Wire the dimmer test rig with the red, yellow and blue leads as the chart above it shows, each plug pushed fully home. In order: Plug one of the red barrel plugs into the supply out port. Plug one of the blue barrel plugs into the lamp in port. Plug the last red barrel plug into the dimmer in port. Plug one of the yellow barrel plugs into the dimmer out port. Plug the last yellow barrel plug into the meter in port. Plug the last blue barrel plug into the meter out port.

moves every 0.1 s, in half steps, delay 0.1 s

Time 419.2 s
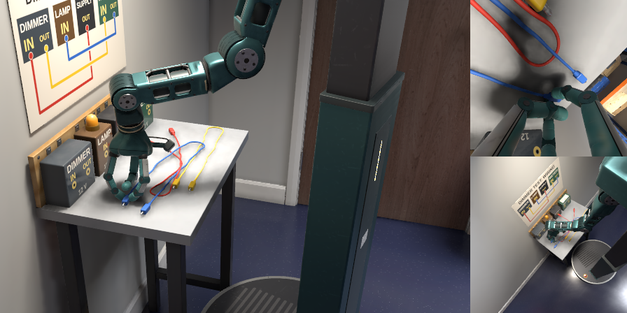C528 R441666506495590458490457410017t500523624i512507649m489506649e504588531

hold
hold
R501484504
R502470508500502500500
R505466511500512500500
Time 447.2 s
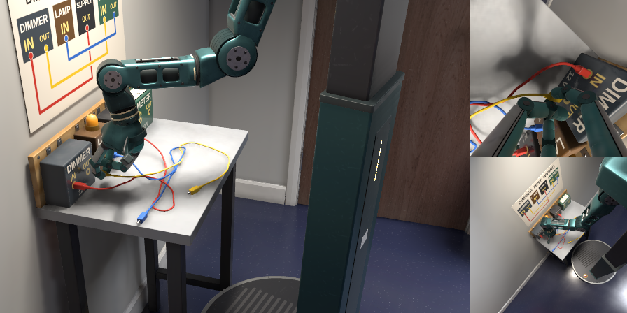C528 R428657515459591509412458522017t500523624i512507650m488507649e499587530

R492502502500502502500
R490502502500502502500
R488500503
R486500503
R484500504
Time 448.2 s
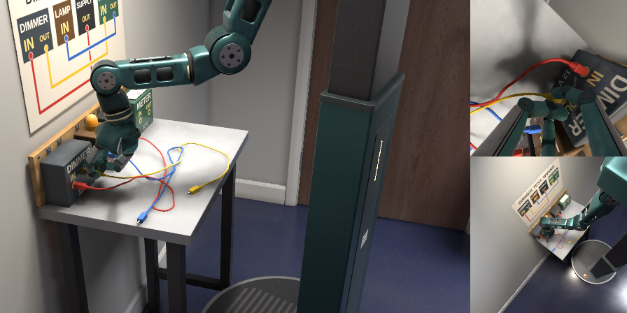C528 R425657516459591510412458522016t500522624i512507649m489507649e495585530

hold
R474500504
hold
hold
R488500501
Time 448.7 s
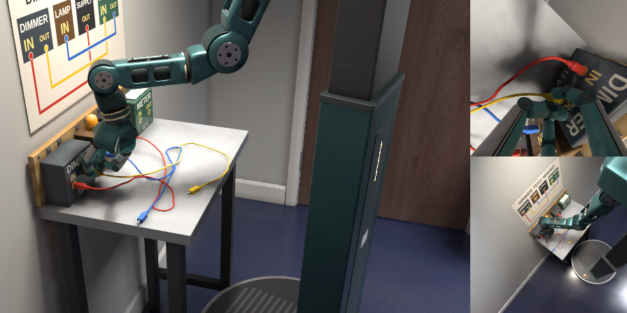C528 R423657516459590510412457521016t500523624i512507649m489507649e494585530

R496500499
R502500500
R506500499
R506500499
hold
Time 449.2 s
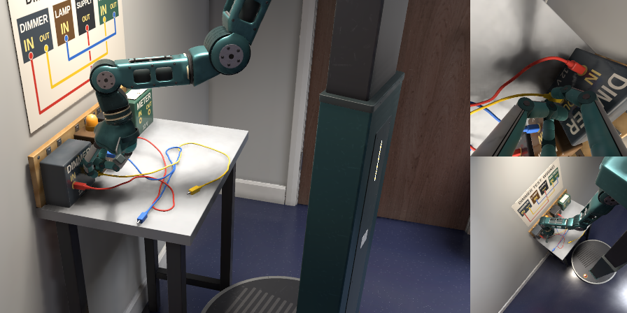C528 R424657516457590510413456522017t500523624i512507649m488507649e496586530

hold
R504500499i508505499m492505499
hold
Ri508505498m492505498
Ri510506500m490506500
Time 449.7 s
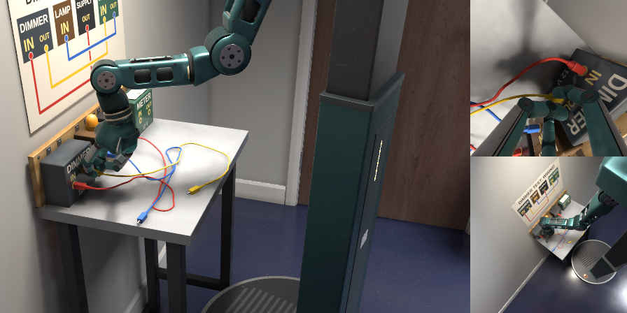C528 R424657516458590510413456522025t500523624i517510648m483510648e496586530

Ri504502503m496502503
Ri501500504m499500504
Ri497498503m503498503
Ri497498502m502499502
hold
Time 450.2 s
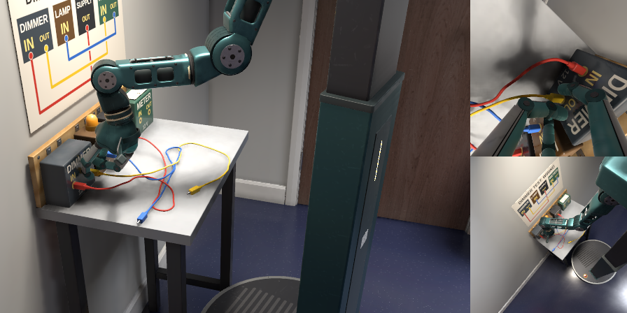C528 R424657516458590510413456522032t500522624i522513652m478513651e496586530

Rm501500501
hold
hold
R516492496
R533482494500498502500
R550476494499486502500
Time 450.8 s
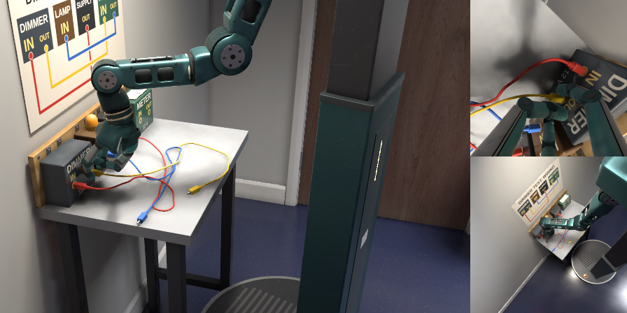C528 R426656515458590510413457522030t500523624i520512653m480512653e500587530

R559476495499474504500
R562480499501466504500
R558486502501464504500
R557490504500462502500
R555494507502464501500
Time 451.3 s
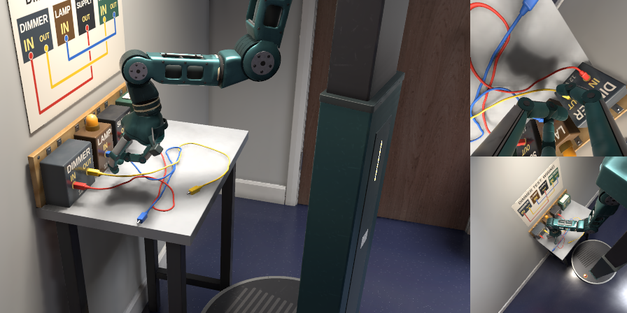C528 R441651515454589498411454499030t500523624i520512653m480512653e517591535

R554496509502464500500
R552498511502462500500
R552500511502462500500
R550502512502464500500
R550502510502464500500
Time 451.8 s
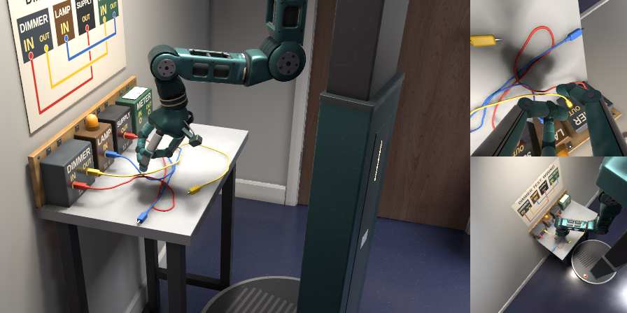C528 R455650517457589484417454469030t500523624i520512653m480512653e530591538

R552504510502464500500
R552508510502464500500
R554512509501464498500
R554516509503462497500
R555520507503464495500
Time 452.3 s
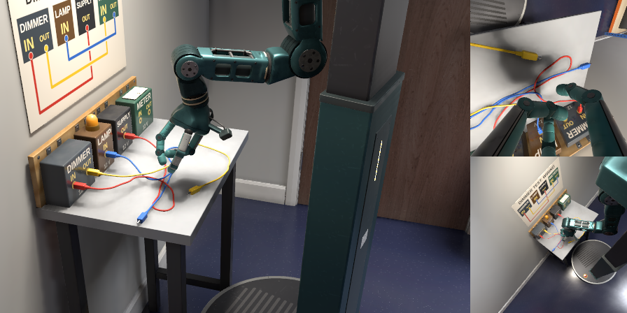C528 R469652519465589472431455443030t500522624i520512653m480512653e542589541

R553522505501474496500
R549522504501484498500
R535518501502492500500
R523512500
R510506499
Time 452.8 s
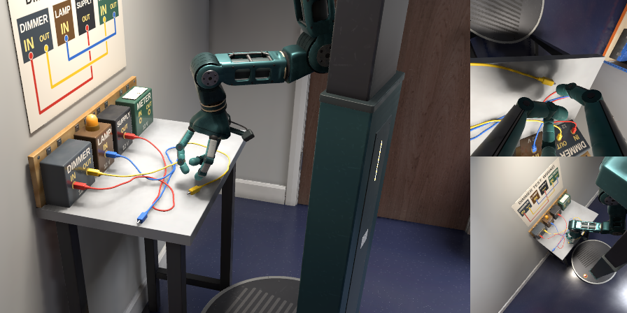C528 R480657520472591468441458431030t500523624i520512653m480512653e549588544

hold
R500500500
hold
hold
R502514500
R502526500500500498500
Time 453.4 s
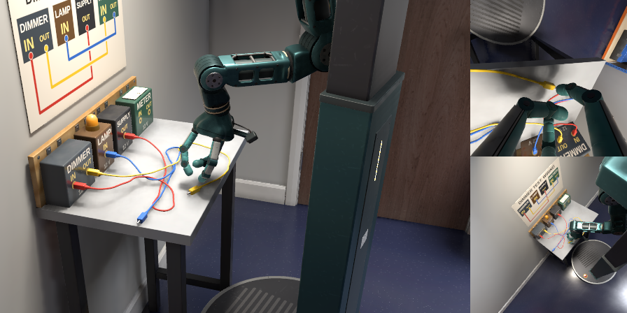C528 R482658520472591468441458431030t500523624i520512653m480512653e550587544

R502534500
R500532498
R500526500
R500516500
R500508500
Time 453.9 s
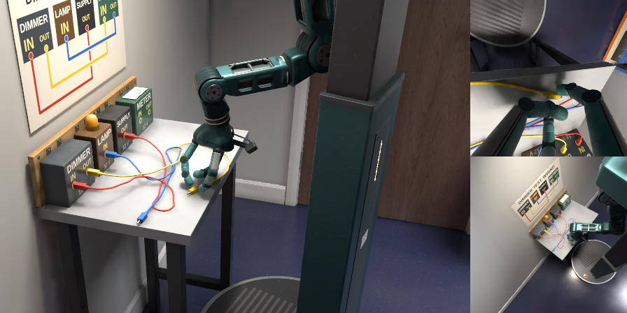C528 R482665520473591468441458431030t500523624i520512653m480512653e548588544

hold
hold
hold
Ri489493499m512493498
Ri482490490m518490490
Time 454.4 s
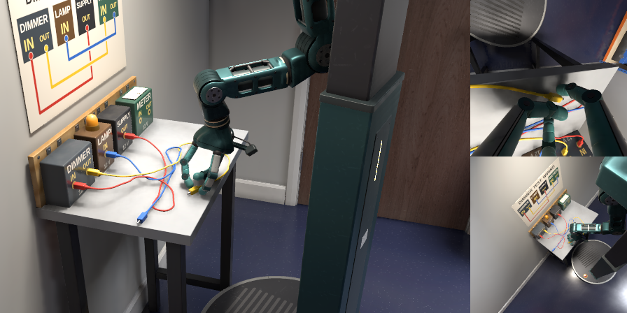C528 R482666519473591468441458431029t500522624i520512653m480512653e548588544

Ri482490490m518490490
Ri483490489m517490489
Ri483490489m517490489
Rm517490488
Ri483490488
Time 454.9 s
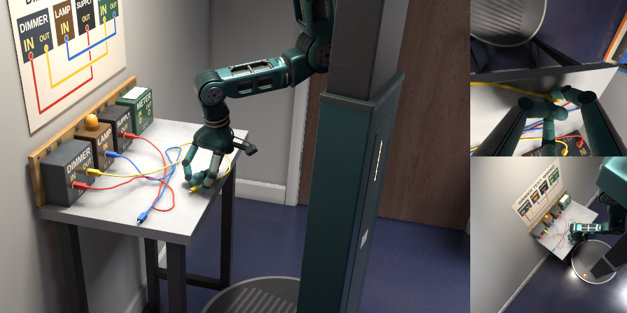C528 R482666519473591468441458431017t500523624i512507650m488507649e548588544

hold
hold
hold
hold
hold
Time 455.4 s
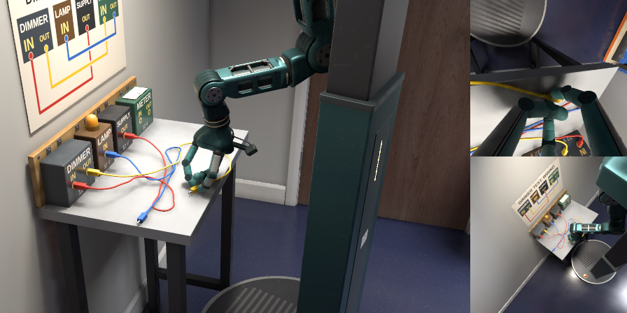C528 R482666519473591468441458431017t500523624i512507649m488507649e548588544

hold
hold
hold
hold
hold
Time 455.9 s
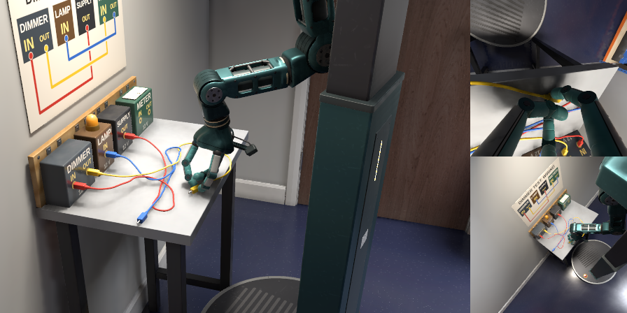C528 R482666520473591468441458431017t500522624i511507649m488507649e548588544

hold
hold
hold
hold
hold
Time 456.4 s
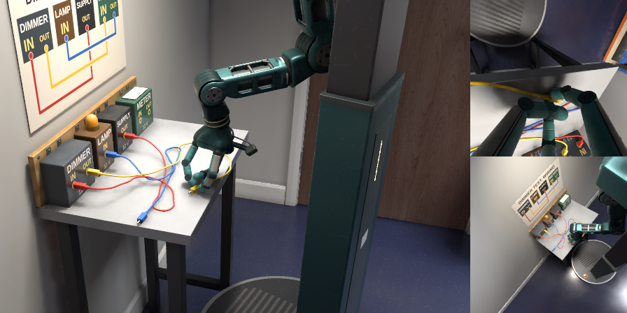C528 R482666519473591468441458431017t500523624i511507649m488507649e548588544

hold
hold
hold
hold
hold
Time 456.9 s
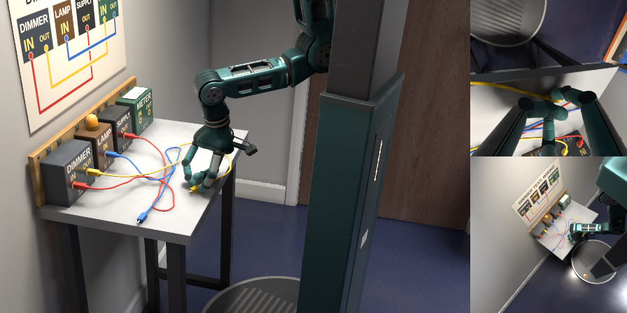C528 R482666519473591468441458431017t500523624i511506648m488507649e548588544

hold
hold
hold
hold
hold
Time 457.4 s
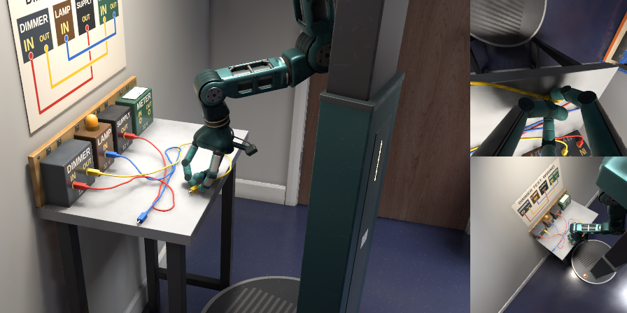C528 R482666519473591468441458431017t500523624i511506648m487507649e548588544

hold
hold
R489490507
R477478516500502500500
R463462524500512500500
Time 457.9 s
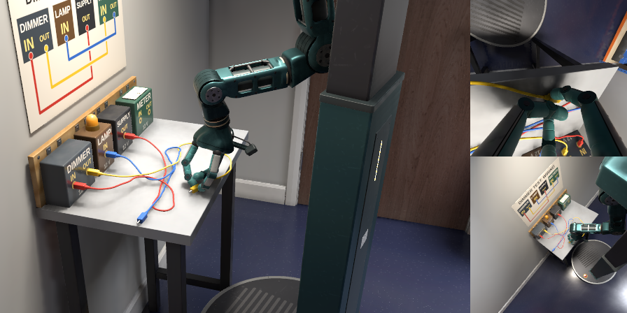C528 R481665520473591468441458431017t500522624i511506648m487507649e548588543

R451450533500524500500
R445446545500532500500
R449450558500536500500
R459462568500538502500
R470476578500540502500
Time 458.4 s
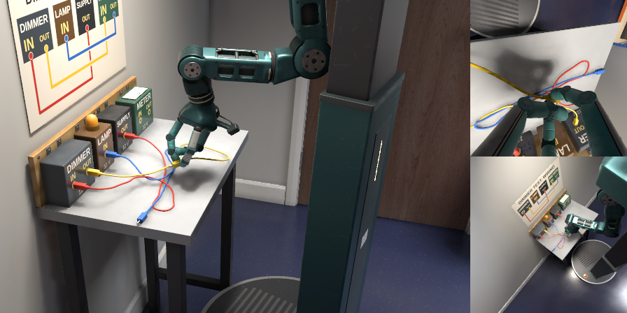C528 R468652532466591475426458448017t500523624i511506648m487507649e540590537

R481490581500540502500
R488496582502540501500
R490500581502538501500
R490500581502538501500
R488502583500540502500
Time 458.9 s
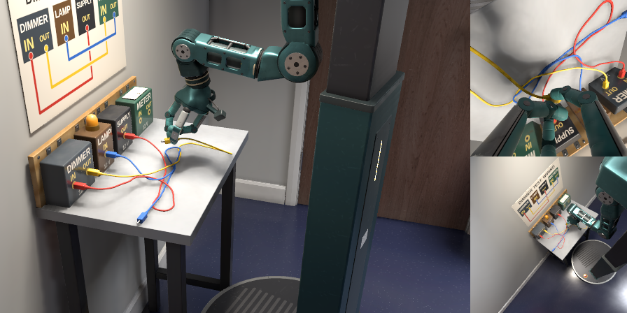C528 R464650553458590489413456476017t500523624i511506648m487507649e534591534

R488502583500540500500
R484502584502540500500
R478504586502538500500
R464514585502538500500
R450522581500536498500
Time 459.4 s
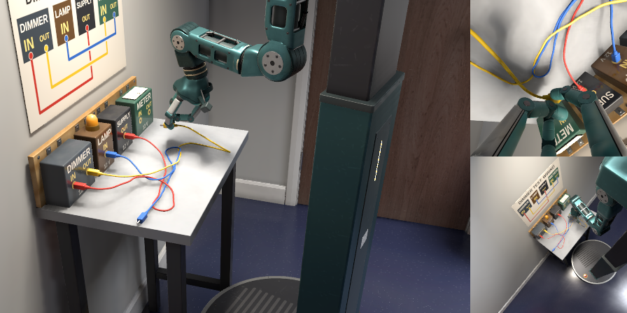C528 R459651576456590504411456508017t500522624i511506648m487507650e522591539

R446526565500526498500
R450522548500514498500
R463514526
R476506512
R488502503
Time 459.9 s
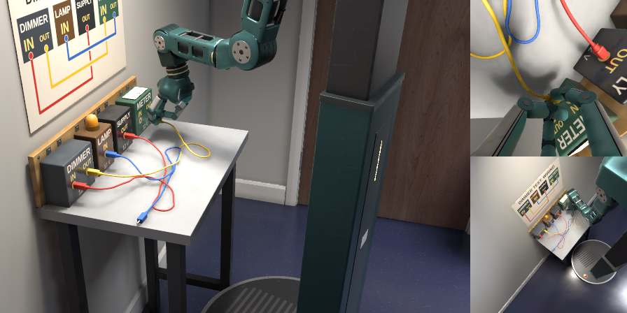C528 R447657589459590510412457522017t500523624i510506648m487508650e509589549

R496500501
hold
hold
R500500500500500498500
hold
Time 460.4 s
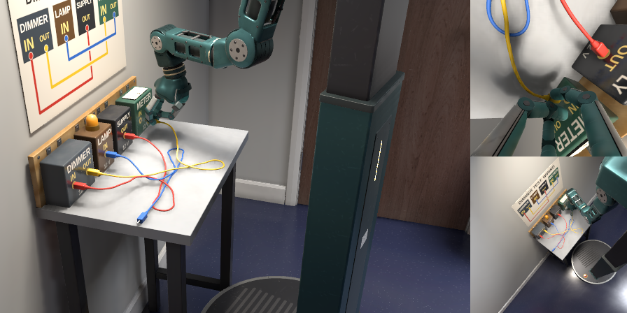C528 R447657589459590510412457522017t500523624i510506648m487508650e508589549

hold
hold
hold
hold
hold
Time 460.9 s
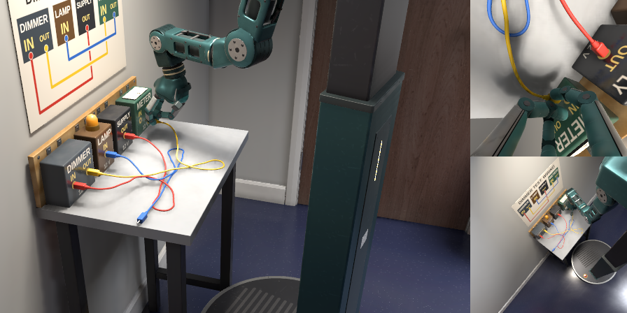C528 R447657589459591510412458522017t500523624i510506648m487508650e508588549

R496502499500502502500
R491504498501504504500
R489504499
R490502501
R486500503
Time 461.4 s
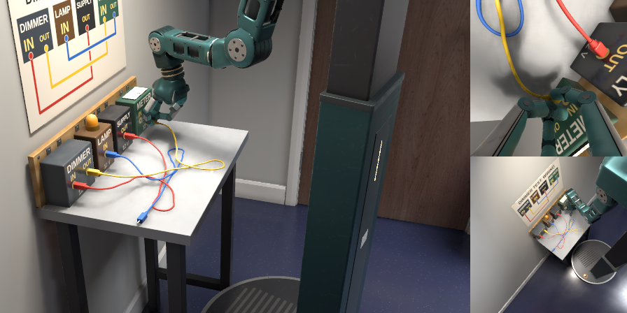C528 R445657589458590511413456524017t500522624i510506648m487508650e508588549

R484500504
R483500504
R483500504
R481500505500500502500
R477500508
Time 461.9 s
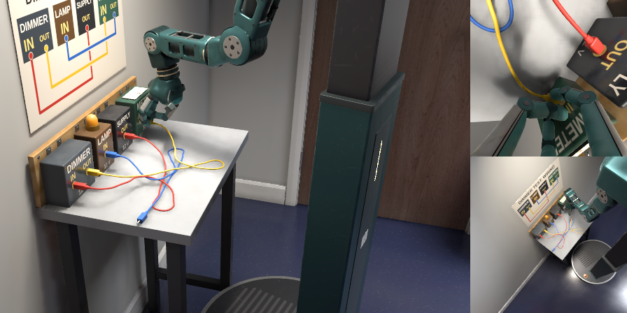C528 R442658590458590511413457524017t500523624i510506647m487508650e504587551

R475500508
R473500509
R473498507
hold
R475498506
